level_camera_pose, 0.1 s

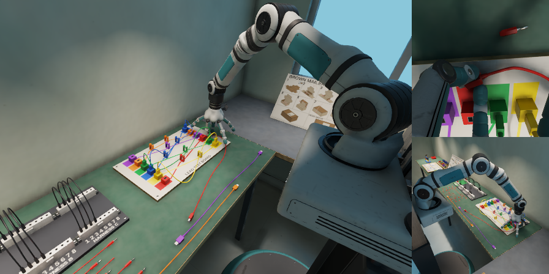R 73 575 946, 0 100 0, -9 0 -100, 81, tips 0 -16 147, 111 -36 129, 69 94 130, -7 10 147, -110 -36 130. Base. Camera 1367, 4 54 84, 100 -7 0
R518644487500600500491500400081t500500500i500500500m500500500r500500500l500500500 B500500500

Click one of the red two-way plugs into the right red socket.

R519644487500600500491500400081t500500499i501501500m500500499l499500499
